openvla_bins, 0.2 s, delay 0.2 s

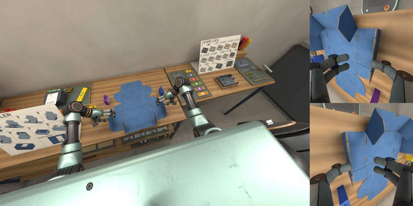R 52 11 784, -50 57 66, -82 -5 -57, 46, tips 0 -29 131, 12 34 133, -12 35 134. L -311 105 728, 49 31 81, -82 47 32, 45, tips 0 28 131, 12 -34 134, -12 -34 134. Base. Camera 770, 0 -51 -86

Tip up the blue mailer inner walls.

119 117 138 138 134 124 107 128 126 129 128 128 128 128 128 128 127 115 138 133 117 135 106 128 129 128 128 128 128 128 128 128 128 128 128
